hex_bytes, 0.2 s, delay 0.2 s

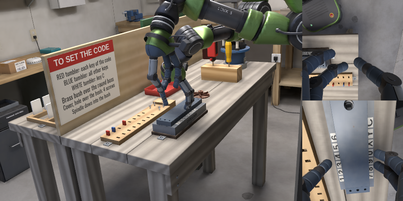R 51 406 1063, 3 100 0, 82 -3 -57, 72, tips 0 -45 145, 12 44 147, -12 44 147. L 9 262 821, 0 100 0, -65 0 -76, 20, tips 0 11 145, 12 -38 147, -12 -15 147. Base. Camera 490, -3 34 94, 100 10 0

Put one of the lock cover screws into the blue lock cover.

A8A6CA76C8147EA9BF6D48008008008008008008008008005D16948F17F87FFAA9D7B800800800800800800800800800800800800
